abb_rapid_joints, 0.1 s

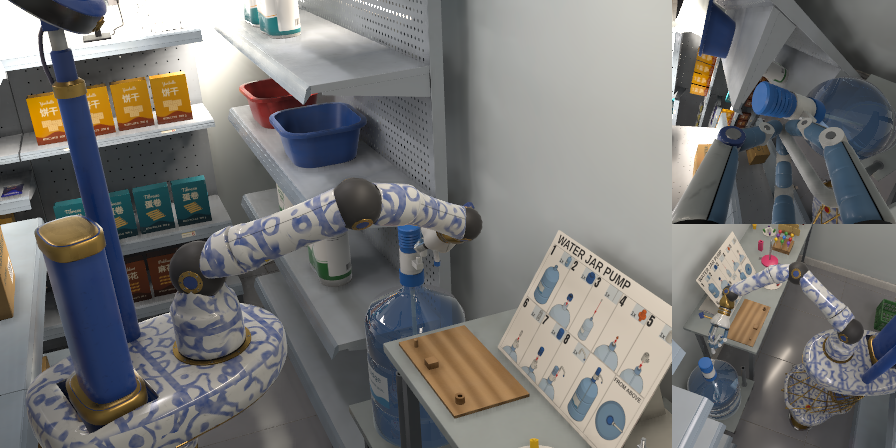R joints 44 65 45 75 25 54 73, 663 22 175, 26 82 -50, -17 -47 -86, 5, tips 0 -11 145, 9 5 146, -9 5 146. Torso joints 577. Camera -461 -1278 1001, 51 76 -41, 80 -59 -9
MoveAbsJ [43.9,65.2,44.8,75.1,25.0,53.9,72.7], vmax, fine, tool0;
g_MoveTo 5.3;
Set_thumb [0.0,-10.8,145.3];
Set_index [8.9,5.2,145.8];
Set_middle [-9.4,5.2,146.1];
Set_torso [576.7];

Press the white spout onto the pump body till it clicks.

MoveAbsJ [44.1,65.2,44.8,75.2,25.0,53.9,72.6], vmax, fine, tool0;
g_MoveTo 22.6;
Set_thumb [0.0,11.9,130.3];
Set_index [-20.2,-11.5,120.7];
Set_middle [20.0,-11.5,120.8];
